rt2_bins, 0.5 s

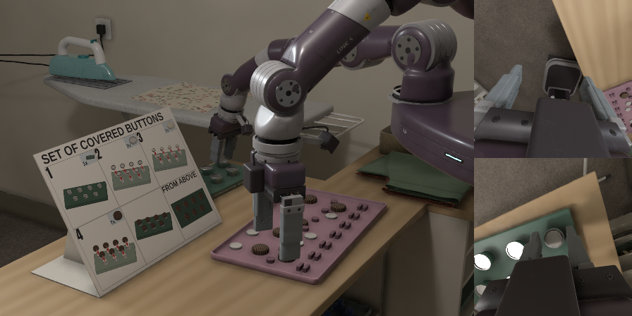R 314 -759 832, 11 -24 -96, -90 -43 1, 41. L 535 190 1040, 0 0 -100, 0 -100 0, 94. Base. Camera 910 1104 1503, -31 -89 -33, -95 33 0

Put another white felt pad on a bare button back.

0 130 158 159 129 127 135 145 128 128 128 128 128 128 0 128 128 128
